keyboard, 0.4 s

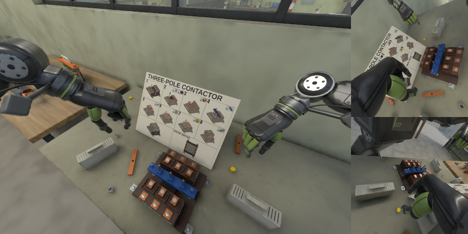R 249 362 216, 1 99 -16, -97 -3 -25, 21, tips 15 22 125, 15 72 126, 6 44 74, -10 41 66, -21 39 60. L -168 284 251, 0 100 1, -95 0 -30, 18, tips 15 -24 125, 15 -70 126, 7 -43 74, -10 -40 66, -21 -39 59. Base. Camera 536, 0 69 72, 100 0 0

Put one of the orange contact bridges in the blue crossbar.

R> d50 f42 w66 k2 e20 x1
